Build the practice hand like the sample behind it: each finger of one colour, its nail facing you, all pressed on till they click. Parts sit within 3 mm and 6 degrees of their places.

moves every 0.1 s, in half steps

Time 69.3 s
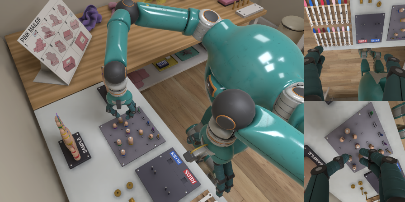C552 R476685375501600501600499504021t500480645i512518647m488519646e478619451 L537640311499600501456499590126t500575645i512426647m488426647e600607277

R533556428498506501500
R525550442500504502500
R519542455500504502500
R511534472
R505528487
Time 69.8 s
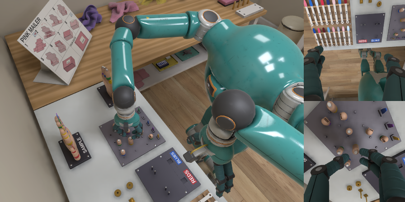C552 R481697362500600500600500501021t500480645i512518647m488519646e479626436 L537640310499600501456499590126t500575645i512426647m488426647e600607277

R501516496
hold
hold
R501512502
R501526504498500500500
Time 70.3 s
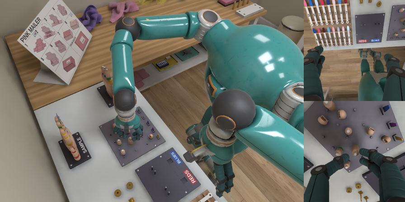C552 R481700362500600500600500501021t500480645i512518647m488519646e479628435 L537640311499600501456499590126t500575645i512426647m488426647e600607277

R501530502
R500524502
R500514500
hold
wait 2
Rt500505500i500495500m500496500
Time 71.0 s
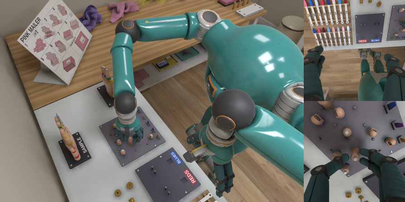C552 R481704363500600499600500501021t500480645i512518647m488519646e479631436 L537640311499600501456499590126t500575645i512426647m488426647e600607277

hold
Ri500495500m500496500
Rt500505500i500495500m500496500
Rt500499500i500499500m500496500
Rt500501500i500499500m500499500
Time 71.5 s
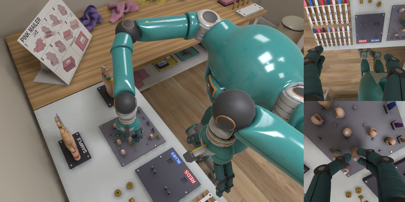C552 R481704363500600499600500501013t500484646i512514647m488514647e479631436 L537640311499600501456499590126t500575645i512426647m488426647e600607277

Rt500515493i500488495m500490496
Rt500529484i500478489m500480490
Rt500532480i500474486m500476487
Rt500531481i500474486m500475487
R500492500i500473486
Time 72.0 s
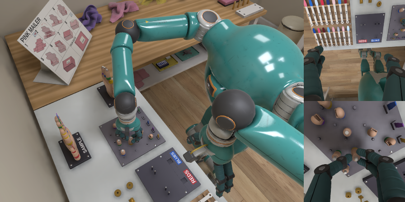C552 R481704363500600500600500501007t500488644i512512646m488513646e479631436 L537640311499600501456499590126t500575645i512426647m488426647e600607277

R500478500m500475487
R497460505t500531481m500474487
R493444519t500532480i500472485m500474486
R484434537500500498500m500473486
R475430558t500533479i500471484
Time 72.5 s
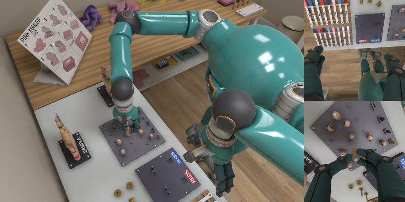C552 R479691368500600499600500501007t500488644i512512646m488513646e479625441 L537640310499600501456499590126t500575645i512426647m488426647e600607277

R469432573501500496500m500472485
R467438580501500496500e500466581
R465442584501500496500e505468580
R464448588501500496500e507478580
R463452590501500496500e513480580
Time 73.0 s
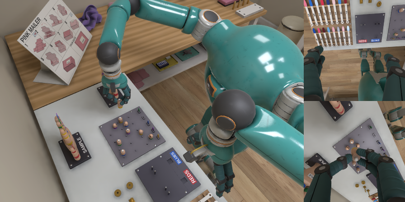C552 R469674391503600499600497501007t500488644i512512646m488513646e479616463 L537640310499600501456499590126t500575645i512426647m488426647e600607277

R463458592501500494500
R463460592
R460466593501502496500
R464474588
R469484575500500498500
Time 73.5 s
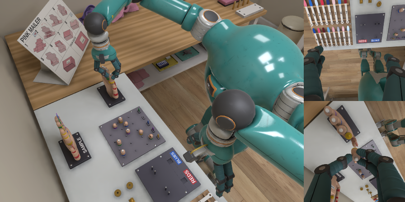C552 R459665416506600499600494500007t500488644i512512646m488513646e484614483 L537640311499600501456499590126t500575645i512426647m488426647e600607277

R478496554
R486512532
R495516513
R499508504
hold
hold
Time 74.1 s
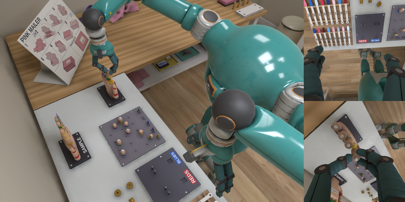C552 R457667422506600500600494501007t500488644i512512646m488513646e486615489 L537640310499600501456499590126t500575645i512426647m488426647e600607277

R498510500502500499500
R496520501504500499500
R498522501
R500520502
R502516500
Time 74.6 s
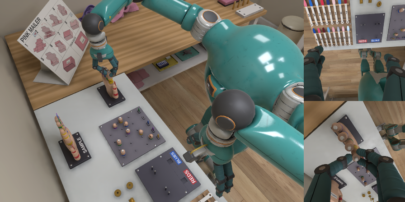C552 R456671423507600502600493500007t500488644i512512646m488513646e486616488 L537640310499600501456499590126t500575645i512426647m488426647e600607277

R500512500
R500510500
R500508500
R500506500
hold
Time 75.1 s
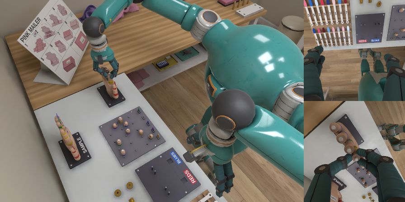C552 R456674423507600502600493500007t500488644i512512646m488513646e485617488 L537640311499600501456499590126t500575645i512426647m488426647e600607277

hold
hold
R500510500
R500520500
R500524500
